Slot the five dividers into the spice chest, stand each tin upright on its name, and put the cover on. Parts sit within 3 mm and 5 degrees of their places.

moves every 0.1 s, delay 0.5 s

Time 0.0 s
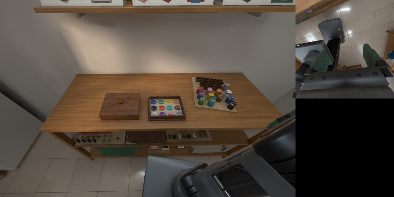C549 R629600298500600500599500488094e553538262

hold
B499500498
B497500491
B494500481
B491500471
B488500463
R500500499 B485501456
B483501449
B481501443
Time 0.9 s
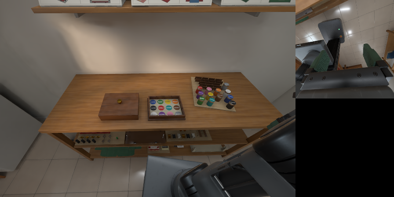C549 R629600298500600500599500488094e553538262

R500500500 B478501437
B476501431
B475502427
R500500500 B474502422
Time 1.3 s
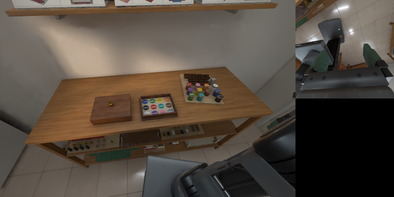C549 R629600298500600500599500488094e553538262

B474502421
B473502420
R500499500 B473502420
B473502421
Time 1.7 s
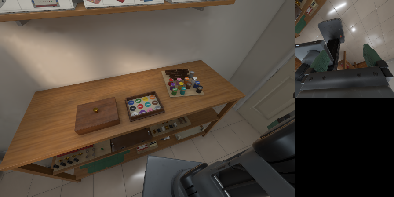C549 R629601298500600500599500488094e552538263

R500500500 B473502422
B474502425
B476502429
B478502434
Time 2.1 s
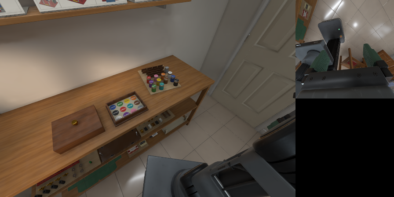C549 R629600298500600500599500488094e553538262

B479502440
B481502446
B484501453
B487501461
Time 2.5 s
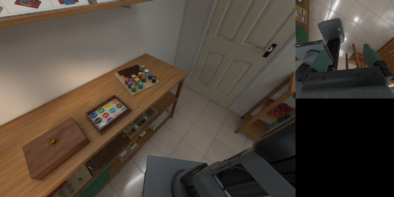C549 R629600298500600500599500488094e553538262

B489501468
R499500501 B491501475
B495501485
B499501493
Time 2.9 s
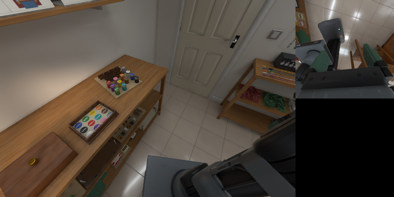C549 R629600298500600500599500488094e552538263

B506501492
B517500480
B531500463
B543499449
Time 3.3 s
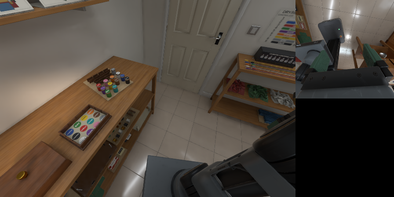C549 R629600298500600500599500488094e553538262

R501500501 B552497439
R501500500 B558496432
B560496431
B560496433
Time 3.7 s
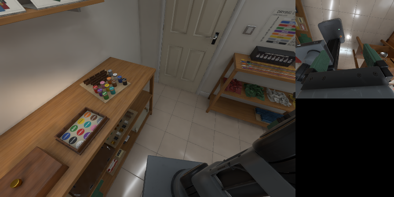C549 R629600298500600500599500488094e553538262

B558496436
B551496444
B541497455
B529498469
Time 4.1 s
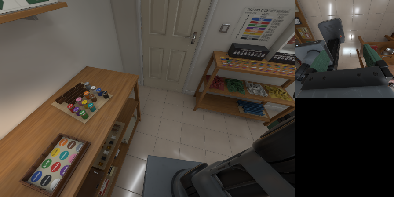C549 R629600298500600500599500488094e553538261

B517499485
R499500500 B506499498
B502499506
B504499513
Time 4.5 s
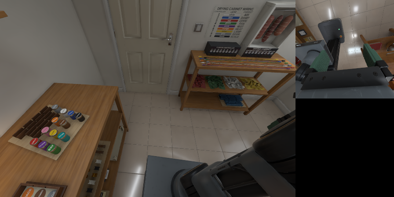C549 R629600298500600500599500488094e552538260

B507499519
R500500501 B509499526
B511499532
B514499537
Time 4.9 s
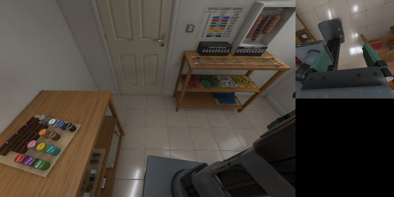C549 R629600298500600500599500488094e553538262

R500500501 B517500543
B519500550
B520500556
B522500561
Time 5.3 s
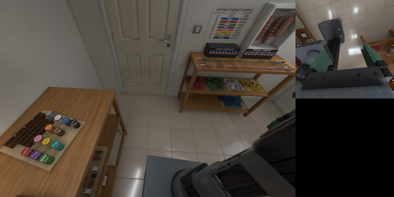C549 R629600298500600500599500488094e553538262

R500500501 B524501566
B526501572
B527501576
B528502579
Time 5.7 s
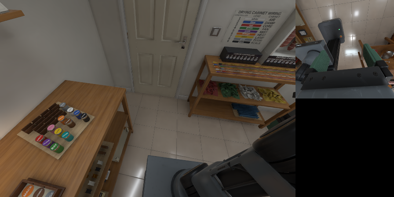C549 R629600298500600500599500488094e553538262

B530502583
B531502585
R499500501 B532503586
B532503589
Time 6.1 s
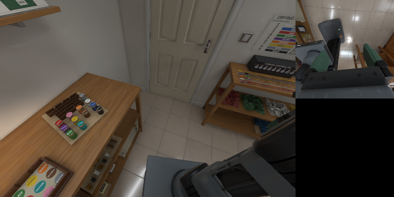C549 R629600298500600500599500488094e553538262

B533503589
B533503587
B533503587
B533504587
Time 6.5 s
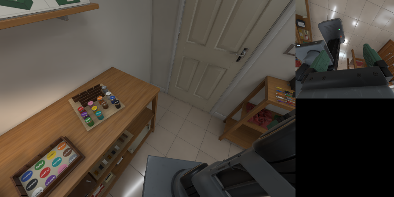C549 R629600298500600500599500488094e552538262

B533504586
B532504582
B531503578
B530503575
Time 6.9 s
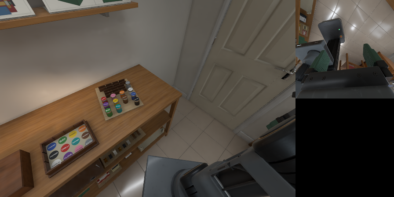C549 R629600298500600500599500488094e552538262

R500500500 B529503572
B528503569
B526503565
B525503561
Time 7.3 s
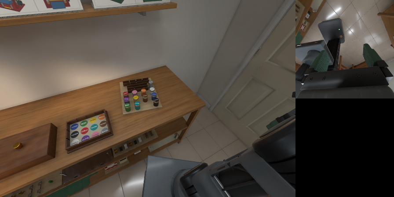C549 R629600298500600500599500488094e552538262

B523502556
B521502552
B519502548
R500500499 B517502543
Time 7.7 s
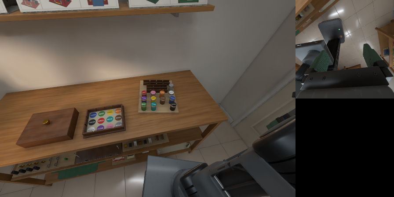C549 R629600298500600500599500488094e552538262

B515502537
B513502532
B510502526
B508502521
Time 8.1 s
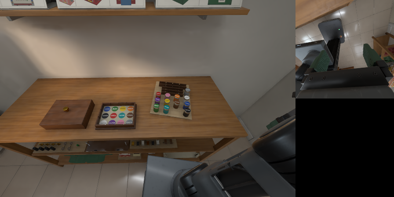C549 R629600298500600500599500488094e552538262

B505502515
R501500499 B503502509
hold
hold
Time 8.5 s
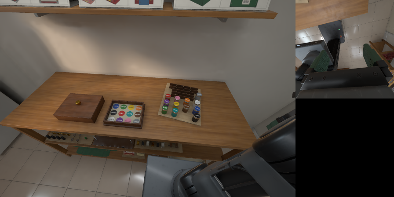C549 R629601298500600500599500488094e553538261

hold
B500500500
B506500498
B517500495
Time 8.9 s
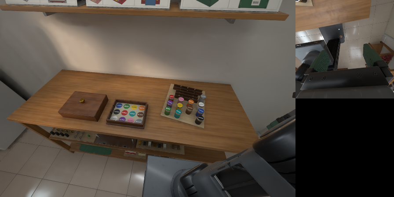C549 R629601298500600500599500488094e553538262

B524500491
B520499486
hold
hold
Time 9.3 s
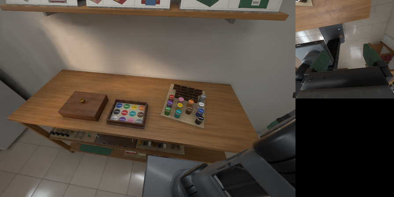C549 R629600298500600500599500488094e553538262

hold
hold
hold
hold
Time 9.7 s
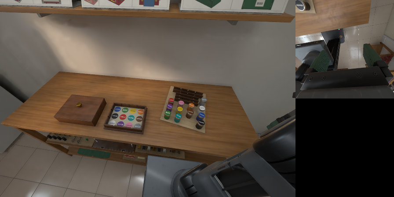C549 R629601298500600500599500488094e553538261

hold
hold
hold
R497493508500500500460 B500500500
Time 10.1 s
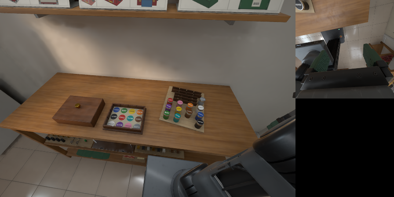C549 R629601298500600500599500488094e553538262

R493487518500499500460
R488493532500495500460
R484504543501491500460
R482512549502487501460
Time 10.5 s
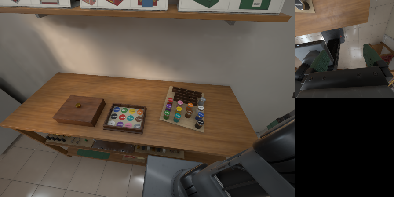C549 R629601298500600500599500488094e553538262

R481516549502483501460
R482517548502481500460
R482518549502481500461
R482518549503481500500
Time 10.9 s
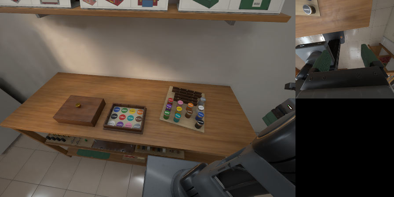C549 R624598311500600500600500495074e553539264

R481518549503481501500
R482517549503482500500
R482518549503481500500
R482518549502481500500
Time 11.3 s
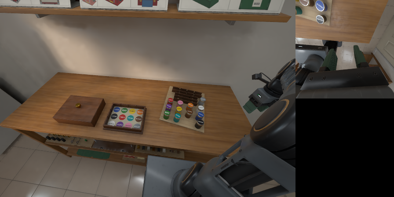C549 R616605333499600502598500522038e557540271

R482517549502481499500
R482518550503481499500
R482518550503481500500
R482518550503481500500
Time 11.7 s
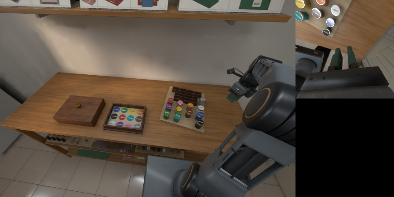C549 R607614357497600506586499551017e561544283

R482518549503481499500
R482519548503481498500
R482520549504481499500
R483522549504482499500
